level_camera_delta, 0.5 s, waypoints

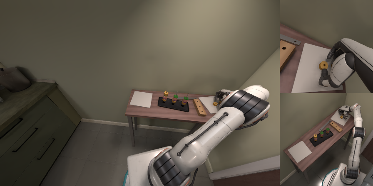R 696 647 556, -9 100 2, 26 0 97, 27, tips 24 33 155, 23 100 156, 8 62 105, -14 57 94, -30 56 84. Base. Camera 683, 0 69 73, 100 0 0

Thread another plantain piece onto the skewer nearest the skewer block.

R500526501500500500499t500501500i500500500m500500499r500500500l500500500 B500500500
